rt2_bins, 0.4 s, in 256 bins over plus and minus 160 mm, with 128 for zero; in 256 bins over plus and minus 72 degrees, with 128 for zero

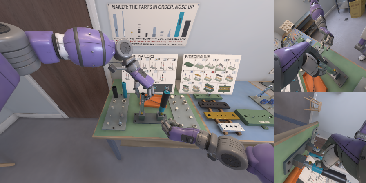R 434 -88 885, 86 37 -34, -40 92 0, 12, tips 15 28 124, 15 66 125, 6 43 74, -10 40 66. L 493 44 977, 0 4 -100, 21 98 4, 23, tips 15 -28 125, 23 -65 125, 6 -65 125, -10 -40 66. Base. Head 10 42. Camera 177 15 1295, 73 13 -67, 17 -99 0

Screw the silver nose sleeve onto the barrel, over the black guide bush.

0 128 128 128 128 128 128 223 128 128 128 128 128 128 128 128 128 128 128 128 128 128 128 127 126 190 194 128 128 128 128 128 128 128 128 128 128 128 128 128 128 128 128 128
